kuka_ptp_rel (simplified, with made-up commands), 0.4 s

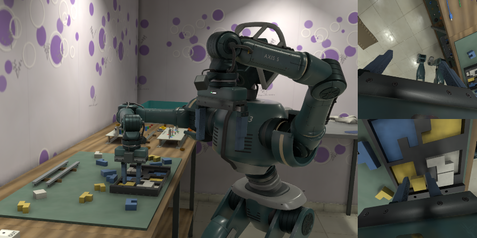R joints 87 60 -85 123 -89 93 21, 377 -231 40, 0 0 -100, -65 76 1, 38. L joints 142 33 -131 66 131 -101 21, 501 293 306, 0 0 -100, 0 -100 0, 110. Torso joints 262. Base. Camera 1152 890 499, -65 -74 -17, -75 66 3

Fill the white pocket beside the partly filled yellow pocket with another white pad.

R: PTP_REL {A1 1.03, A2 -0.12, A3 0.83, A4 -0.11, A5 1.39, A6 1.21, A7 0.10}
R: GRIP(39.2)
L: PTP_REL {A1 0.03, A2 0.03, A3 0.00, A4 0.05, A5 -0.01, A6 0.01, A7 0.02}
